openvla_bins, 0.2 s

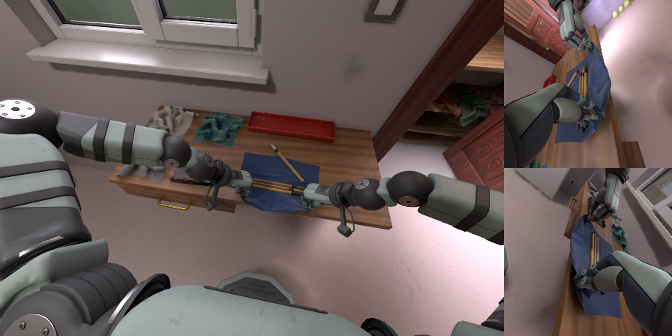R 174 119 596, -1 58 82, -79 -50 35, 0, tips 12 35 106, 18 43 106, 4 42 106, -10 39 102. L -29 83 620, 0 57 82, -95 25 -18, 0, tips 13 -36 105, 19 -45 106, 2 -40 106, -10 -38 102. Base. Head 10 55. Camera 1410, 0 -57 -82

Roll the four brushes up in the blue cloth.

127 131 128 133 127 136 1 128 128 128 128 128 128 128 128 128 128 128 128 126 137 128 131 131 119 0 128 128 128 128 128 128 128 128 128 128 128 128 128 128 128 128 128
